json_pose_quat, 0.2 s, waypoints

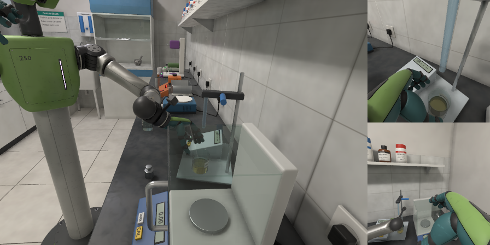R 506 -90 474, 12 73 -68, 87 24 42, 96, tips 15 -12 123, 21 106 124, 4 106 125, -13 107 122, -28 104 102. L 687 325 117, 57 19 -80, 27 -96 -3, 78, tips 15 0 124, 21 -94 126, 4 -93 125, -12 -94 122, -27 -93 108. Camera 1103 -111 469, -68 62 -40, 66 75 4
{"right": {"position": [0.506, -0.090, 0.474], "rotation": [0.155, -0.491, -0.773, -0.371], "gripper": 0.096, "thumb": [0.015, -0.012, 0.123], "index": [0.021, 0.106, 0.124], "middle": [0.004, 0.106, 0.125], "ring": [-0.013, 0.107, 0.122], "little": [-0.028, 0.104, 0.102]}, "left": {"position": [0.687, 0.325, 0.117], "rotation": [0.058, -0.940, -0.125, -0.312], "gripper": 0.078, "thumb": [0.015, 0.000, 0.124], "index": [0.021, -0.094, 0.126], "middle": [0.004, -0.093, 0.125], "ring": [-0.012, -0.094, 0.122], "little": [-0.027, -0.093, 0.108]}}

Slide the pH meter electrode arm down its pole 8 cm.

{"left": {"position": [0.674, 0.298, 0.157], "rotation": [0.094, -0.948, -0.057, -0.298], "index": [0.021, -0.093, 0.126], "little": [-0.028, -0.094, 0.108]}}
